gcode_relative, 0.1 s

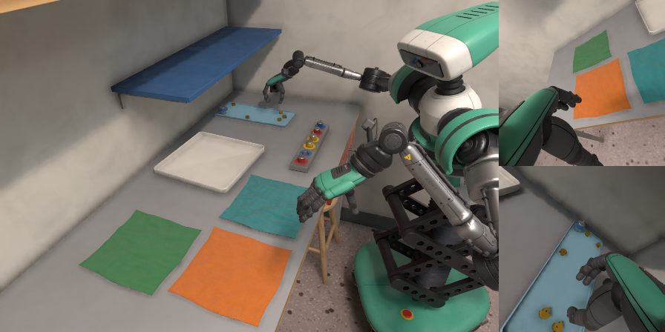R 579 -547 94, 0 1 -100, 91 -42 0, 44, tips 15 17 124, 24 76 125, 7 76 125, -10 40 66, -21 39 59. L 473 365 223, 0 0 -100, -100 0 0, 96, tips 15 12 123, 21 -106 124, 4 -106 125, -12 -107 122, -28 -104 102. Base. Camera 601 972 760, 6 -83 -56, -100 -4 -5

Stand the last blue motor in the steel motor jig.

T1 G91 G1 X4.0 Y-20.2 Z-0.8 A0.0 B-0.1 C-2.2 S43.5
